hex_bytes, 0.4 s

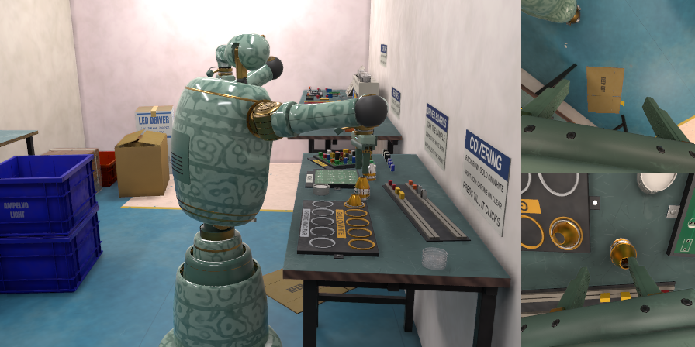R 341 446 1699, -1 100 -1, -15 1 99, 57. L -164 292 2350, 0 100 0, -46 0 89, 110. Base. Camera 564, 0 26 97, 100 2 0

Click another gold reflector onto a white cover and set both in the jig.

73095D7E48008008007AB800800800800800800000800800800
